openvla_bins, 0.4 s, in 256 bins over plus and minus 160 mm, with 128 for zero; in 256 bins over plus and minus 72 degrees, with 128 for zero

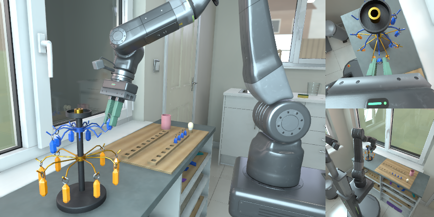R -155 38 668, -25 97 -7, -77 -15 63, 16. Base. Camera 381, 3 -98 -19

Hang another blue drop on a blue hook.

125 131 125 128 128 128 1 128 128 128
